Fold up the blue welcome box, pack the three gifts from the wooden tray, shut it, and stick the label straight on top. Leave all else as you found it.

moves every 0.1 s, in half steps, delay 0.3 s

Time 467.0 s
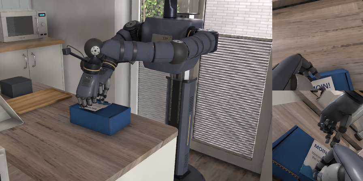C519 R467606528498600495448495415000t512544624i517551625m506545563r490543556l478542551e439590614 L454599507492582556523447581009t515470624i515435626m507457574r490460566l478461560e544553516

hold
L486506477507500495500t500498501i501506500
L475512456514500491500t500497501i501507500
L473526459512500492500t500496500i501507499
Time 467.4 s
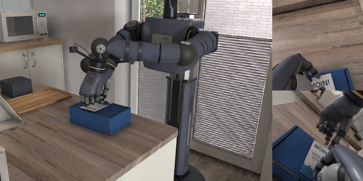C519 R467606528498600495448495415000t512543624i517551625m506545563r490543556l478542551e439590614 L455599509490584553525451583009t515470624i515435626m507457574r490460566l478461560e546553515

L479536470506500497500t500495500i501507500
L486542479t500495500
L492542488t500495500i501506500
L497540497t500495500
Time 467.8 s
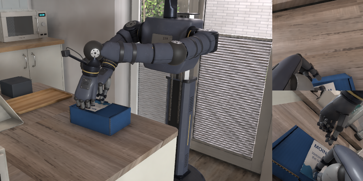C519 R467606528498600495448495415000t512543624i517551625m506545563r490543556l478542551e439590614 L451603502494580559522443579003t515467624i516442625m507457574r490460566l478461560e534554522

R497518500 L502532504t500495500i500503499
R491516492499500504500 L502520504t500495500
R485516484492502509500 Lt500495498i501506498
R481514477486502509500 L498502496m500500497r500500497l501500497
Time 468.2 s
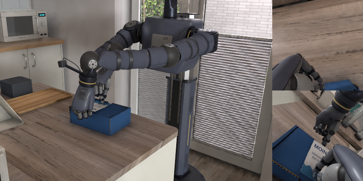C519 R467606528498600495448495415000t512543624i517551625m506545563r490543556l478542551e439590614 L450611500494580559522443579000t515461625i517448626m506457574r490460566l478461560e533558524

R480514474486502509500l501500499
R480514474485502511500 Lm500500497r500500497
R482514473484500512500 Lm500500497r500499498l500499498
R482514473481500512500 Lr500499498
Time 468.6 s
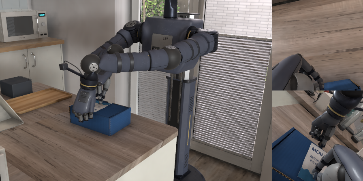C519 R465606524493599488448486416000t512543624i517551625m506545563r490543556l478542551e439590615 L450613501494581559522444579000t515460624i517449625m506456572r490460564l479461558e533559523

R480514471481500512500
R480514471481502512500e499508510 Li500504499l500500499
R480514471479502514500t505516493i503483493 Lt500497499
R480514471479500514500t504508497i502491497m500501498r500501498l499501499
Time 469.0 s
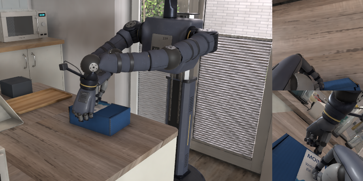C519 R461605518484595475450470419000t511544624i517551625m506545563r490543556l478542551e439592616 L450612500494581559522444580000t515460624i517449625m507456569r490459561l479460556e533559523

R482512473479500514500t504501499i502496499m500500499r500501500l499500500
R482512473481500512500i501496499m500499502r500499502l501499502
R483512474482500511500t504506497i502490496m500499505r500498504l501498503
R489512482489500509500t504513494i503484493m500499503r500499503l501499502
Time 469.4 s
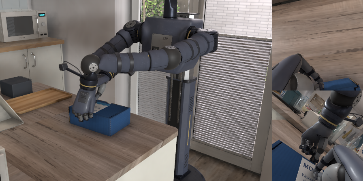C519 R457605512475589461453454425000t511545623i517552626m506546562r490543555l478543550e439593617 L450613500494581559522444579000t515460624i517449626m507456569r490459561l479460555e533558523

Rt503514494i502483492m500501500r500501500
Rt502508497i497491496m500501497r500501498l500501498
Rt502498501i496498499m500500498l500501499
Rt505497502i500499500m500499501r500499501l501500501 Li501503499
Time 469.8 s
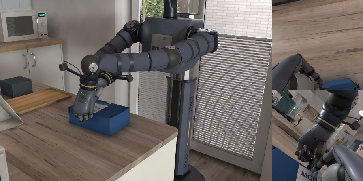C519 R455606508469582452457443430000t513549620i525545624m506544565r490542558l478541553e440595618 L450613500494581559522443579000t515461624i517449625m507456569r490459561l479460555e533558523

Rt505498502m500499504r500499503l501499502 Lt500497499
Ri499498500r500499503l501499503
R496504499t506500501i500498499m500500503r500499502l500499502
Rt506501501m500500502 L500500500
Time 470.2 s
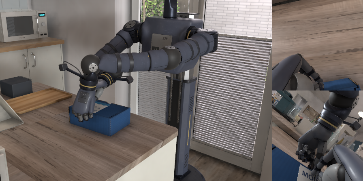C519 R455606508469582451457443430000t509549620i519545623m506544564r490542557l478542552e440595618 L450613500494581559522443579000t515461624i517449625m507456569r490459561l479460555e533558523

Rt506498502i500501500m500500501
R497504500
Rt505497501i500501501
Rt506500500i500497499r500500501 L500500500
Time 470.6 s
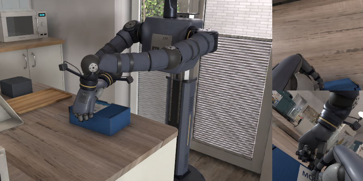C519 R455606507469582451457443430000t509549621i519545623m506544568r490541560l478540555e440595618 L450613500494581559522443579000t515461624i517449626m507456569r490459561l479460555e533558523

Rt506501500m500500501
R500496500501500499500t506501501 L501492493
R504484504503498497500 L501480482
R507476507507498495500i499496499 L509466476
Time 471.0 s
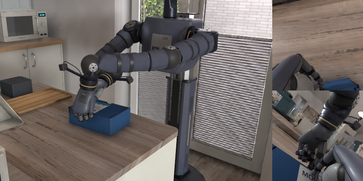C519 R455606507469582451457443430000t509549621i519546624m506544568r490541561l478540555e440595618 L450613500494581559522443579000t515461624i517449626m507456569r490459561l479460555e533558523

R507476507512498492500t507503500i499497499e491474486 L524456476
R504482501518498489500t507504500i500495498m500500499r500501499 L543452477
R500490497525500485500t507495503i499505502m500499501r500500501l501499502 L554450479
R498496493528500485500m500499503r500499503l501499503e502482483 L563456482496500504500t500498499i500502499e581480452
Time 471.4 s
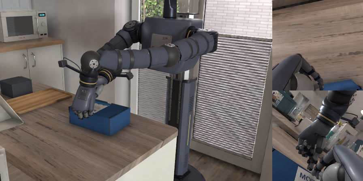C519 R456603509473585455456448427000t508548622i518545624m506544569r490541561l478540555e439592617 L452606496494581559522443579000t515461624i517449625m507456569r490459561l479460555e534555522

R498498493526500486500t506494502m500499504r500499504l500499503e504470471 L570464485488500508500t500501499i500497500m500500502r500500502l500500502
R497498492525500485500t507499500i501501500m500500502r500500502 L580472489481500512500t500504500i499493501m500500505
R497500492526500483500t506499500i501500500m500501500r500500499l500500499 L592474489475500515500t500510500i498487500m500500505
R495504490529500483500m500500498l501501498 L600474488474502517500t500506500i499493500r500500502l500500502
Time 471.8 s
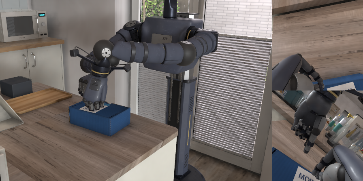C519 R456602508483595472452467419000t508548622i518547624m506543571r490540563l479539558e440586611 L465597491491583555524448582000t515461624i517448625m507456569r490459561l478460555e552551512

R494504489529500483500t505498501i501501501m500500497r499501498 L604474492473502518500t500510500i499489499
R494504489526500483500r499501498l500501498 L602476493471502517500t500504500i499495500r500500502
R496512496517500491500 L582480496475510512500t500508500i499491500l500500501
R497518500t504496501i500504501 L558484499481518509500t500504500i499495500r500501501e583496510
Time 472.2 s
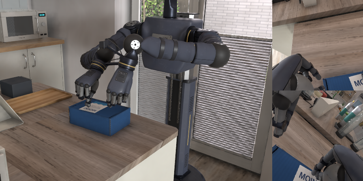C519 R455603507495600493449492414000t509548621i519546624m506544570r490541562l479540556e443580604 L486591488480591537529469591007t515469624i516438625m507456574r490459564l478460558e583551506

R496526502500500500500t503495501i500505501m500500502r500500501l501499501 L537490498483526506500t500506500i500494500r500501501
R496524502t504498501i501502501r500499502l501499502 L523494499486532503500i500496500l501501501
R497518503t503498501m500500501r500500501l500500501 L518496501487534502500t500504500i500497500
R499516504m500500499r500500499l500500499 L517496499487534502500t500504500i500497500
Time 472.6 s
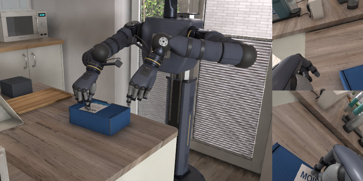C519 R455606506500600500449500414000t509547621i520546624m506543569r490541561l478540555e444579602 L500588487476594524542488590019t515476624i515429625m507456574r490460565l478460559e602551508

R499504501m500500498 L515496498487534502500
R502494504t502497501i500505502m500500499l501500500 L517496496487534502500t500503501i500497500
R508492518m500500501r500500501 L517496499486534503500i500499500
R516496530 L520494502487534505500t501503500i500498500
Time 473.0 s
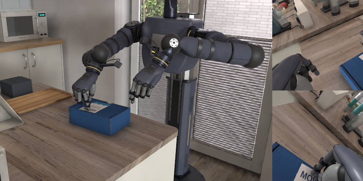C519 R455606507500600500449500414000t509547621i520545624m506544569r490541561l478540556e444580602 L504587487480596520563497577025t514481624i515425625m507456574r490460566l479461560e609552510

R512510525i501503501l500500501 L519492503486534503500
R505522510 L517494502486534503500t500503500i500497500
R500518500 L518496501487534502500t500502500
R500516500t502498500 L520498499487534502500t500503500i500497500
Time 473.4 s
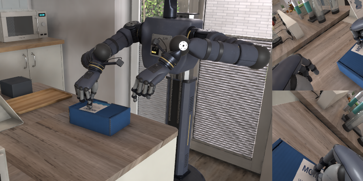C519 R457606511499600500449500414000t509547621i520547624m506544570r490541562l479540556e443582605 L509586487482597514581506558030t515484624i515423625m507456574r490460566l479461560e614553512

R500504500l500500499 L518496498487534502500
R502492504m500500499r500500499 L518496498487536502500t500503500i500497500e516494506
R509490517t502499501i501503501 L518496501486536503500e513496506
R516496530m500500498r500501499l501500499 L520494502486534503500t500503500i500497500
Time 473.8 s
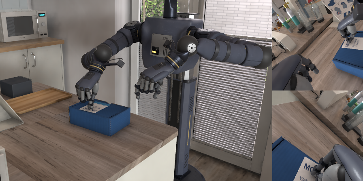C519 R457606511500600500449499414000t509546620i521546624m506544570r490541562l478540557e443582605 L513585487484598508593512535034t515487624i515420625m507456574r490460566l479461560e618554513

R512512525r500501499 L521494503486534503500
R505522510e496508510 L518496501487532502500
R500518500 L511500499493520502500
R499514499
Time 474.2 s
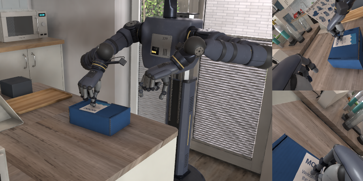C519 R459606515499600500449499414000t509546621i521545624m506544568r490541561l479540555e441584607 L517583487483598502598517508039t515490624i515417625m507456574r490460566l479461560e621553515

R500502500
R502492504t503502500i500502501
R509490517t504508498i500494498m500500499r500500499l500501499
R514494529t505512496i499489495m500501498r500501497l500501498
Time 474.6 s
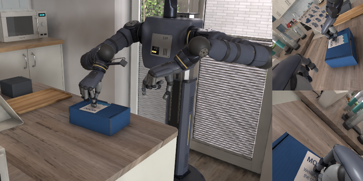C519 R459606516499600500449499414000t509546621i521545624m506544568r490541561l479540555e441583607 L519583487482598501598518499039t515491624i515416625m507456574r490460566l479461560e622554515

R514510523t504507498i499494497m500500497
R505522510t504502500i499499499m500500498
R500518500t506501501
R499512499m500500501r500500501
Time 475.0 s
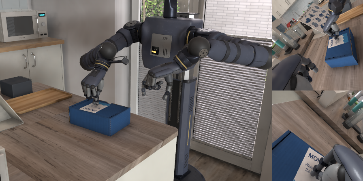C519 R462606520499600500449500414000t508550620i519543623m506544566r490542559l478541553e440585609 L518583487482598501598518499039t515491624i515416625m507456574r490460566l479461560e622554515

R499500499t507510497i501492496
R497490500m500501499r500500499l500500499
R499488499t508510497i501491496m500501498r500501498l500501498 L499500499
Rm500500497r500501497
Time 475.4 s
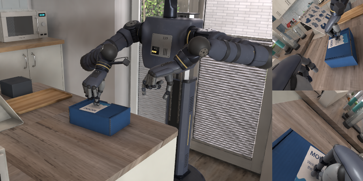C519 R462606520499600500449500414000t508550621i519543622m506544566r490542559l479541553e440585610 L519583487482598501598518499039t515491624i515416625m507456574r490460566l479461560e622554515

R501496501m500500498
Rt507493504i498508503m500499500r500499501l500500501
Rm500499504r500498504l501498504
Rm500498507r500498506l501498505
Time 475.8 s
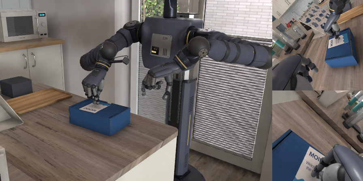C519 R462605520500600500449500414000t509551621i519542622m506545564r490543556l478542551e440584609 L518583487482598501598518499039t515491624i515416625m507456574r490460566l479461560e622554515

Rm500499507r500499506l501498505
Rm500500505r500499505l500499504
Rt507496501i500506502m500500503
Rt506495501m500500502
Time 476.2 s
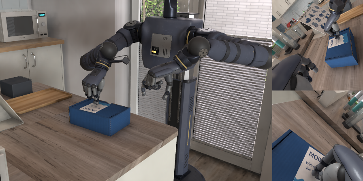C519 R462605520500600500449500414000t508547623i518545624m506543570r490541562l479539556e440584609 L518583487482598501598518499039t515491624i515416625m507456574r490460566l479461560e622554515

Rm500500502l500500501
Rr500500501
Rt505495502i500506502
hold
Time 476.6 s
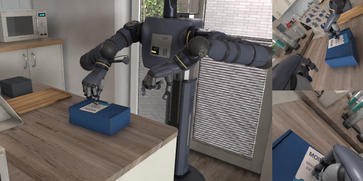C519 R462605520500600500449500414000t508547622i518546624m506544574r490540565l479539559e440584609 L518583487482598501598518499039t515491624i515416625m507456574r490460566l479461560e622554515

hold
Ri500507502
Rt504495501i501507502
hold
R499490501499500501500t504494502i502508503
R496470507493500505500t503491502i501511503
R488452516488500508500t503490502i500513504
R476450529485498508500t502483501i499518502
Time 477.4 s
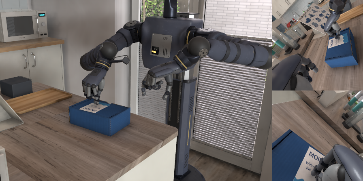C519 R462604520499600500449499414000t509546621i520545624m506544574r490540566l478539559e440584609 L518583487482598501598518499039t515491624i515416625m507456574r490460566l479461560e622554515

R462454541485498508500t501495500i499507500e460490547
R447458555485498508500t502490500i499511499e452492564
R436462561483496509500t502498500i498503499e451496580
R433468561483494509500t502490501i498511500e454498588
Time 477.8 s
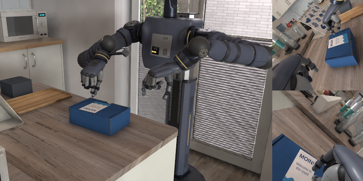C519 R457594525493599489450487414007t512531623i520562627m506544574r490540566l478539559e434582615 L518583487482598501598518499039t515491624i515416625m507456574r490460566l479461560e622554515

R429468560483496509500t501495501i498505500
R426472557483496509500t501488500i498512499
R423476554482494511500t500496500i498504499
R422480553481492509500t501490500i499510499
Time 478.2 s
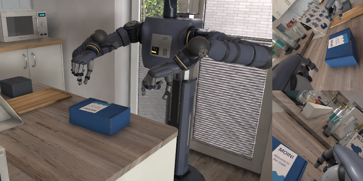C519 R442586538487596476454473416018t514524624i517570626m506544574r490540566l478539559e424581634 L518583487482598501598518499039t515491624i515416625m507456574r490460566l479461560e622554515

R434484545485494508500t501491501i499509500
R463492526t501492500
R490498505497500500500
hold
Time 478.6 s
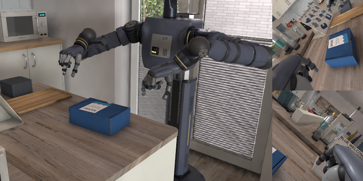C519 R426581548482591463460459418034t515514624i515581625m506544574r490540566l479539559e419581656 L518583487482598501598518499039t515491624i515416625m507456574r490460566l479461560e622554515

hold
hold
hold
R500500503
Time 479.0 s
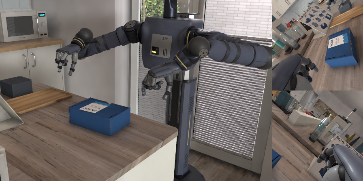C519 R424581549482591462460458418039t515510624i515584626m506544574r490540566l479539559e419581658 L518584487482598501598518499039t515491624i515416625m507456574r490460566l479461560e622554515

hold
hold
hold
R499500501
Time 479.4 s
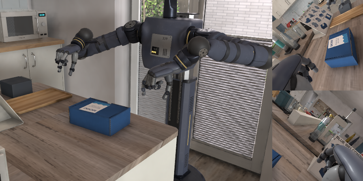C519 R424581549482591462460458418039t515510624i515584626m506544574r490540566l479539559e419580658 L518583487482598501598518499039t515491624i515416625m507456574r490460566l479461560e622554515

hold
hold
hold
hold
hold
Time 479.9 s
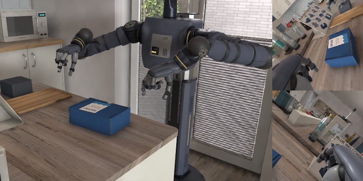C519 R424581549482591462460458418039t515510624i515584626m506544574r490540566l478539559e419580658 L518583487482598501598518499039t515491624i515416625m507456574r490460566l479461560e622554515

hold
hold
hold
hold
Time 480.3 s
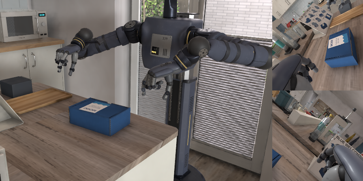C519 R424581549482591462460458418039t515510624i515584626m506544574r490540566l479539559e419580658 L518583487482598501598518499039t515491624i515416625m507456574r490460566l479461560e622554515

hold
hold
hold
hold
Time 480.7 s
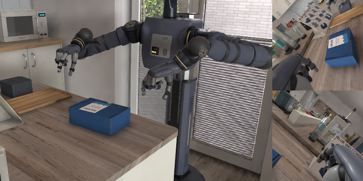C519 R424581549482591462460458418039t515510624i515584626m506544574r490540566l479539559e419580658 L518583487482598501598518499039t515491624i515416625m507456574r490460566l479461560e622554515

done
